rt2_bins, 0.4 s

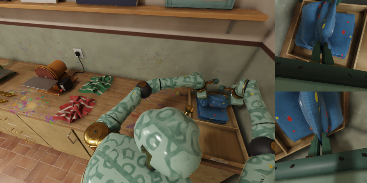R 767 -167 143, 44 9 -89, 83 34 44, 7. L 720 -47 145, 49 -38 -78, -85 -42 -33, 7. Base. Camera -4 -46 738, 58 44 -68, 60 -80 -1

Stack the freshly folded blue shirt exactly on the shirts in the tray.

0 111 120 109 121 155 126 243 110 120 109 129 146 125 245 128 128 128
